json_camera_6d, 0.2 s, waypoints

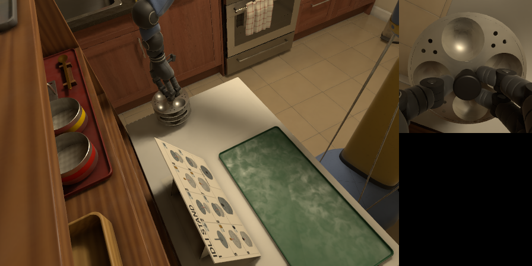R -139 -173 1118, 11 61 79, 74 48 -47, 23, tips 0 -24 176, 15 22 178, -15 21 177. Camera 912, -11 -61 -79
{"arm": {"position": [-0.139, -0.173, 1.118], "rotation": [0.668, -0.632, 0.393, 0.736, 0.482, -0.475], "gripper": 0.023, "thumb": [0.000, -0.024, 0.176], "index": [0.015, 0.022, 0.178], "middle": [-0.015, 0.021, 0.177]}}

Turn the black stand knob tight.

{"arm": {"position": [-0.138, -0.175, 1.119], "rotation": [0.858, -0.459, 0.231, 0.502, 0.650, -0.571], "gripper": 0.008, "thumb": [0.000, -0.011, 0.171], "index": [0.015, 0.010, 0.174], "middle": [-0.015, 0.012, 0.174]}}
